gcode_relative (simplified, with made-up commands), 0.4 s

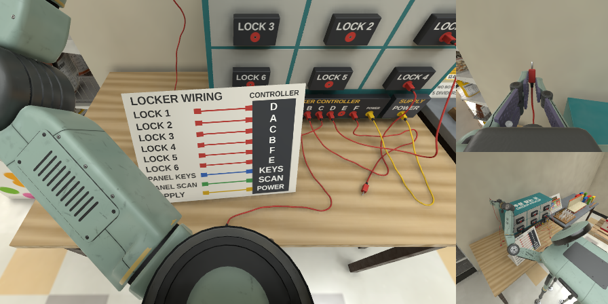R 913 171 598, 96 25 -12, 24 -97 -6, 12. Base. Head 0 53. Camera 230 0 561, 60 0 -80, 0 -100 0

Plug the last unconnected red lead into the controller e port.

G91 G1 X0.7 Y-0.3 Z1.8 A0.2 B-0.1 C-0.3 S0.3
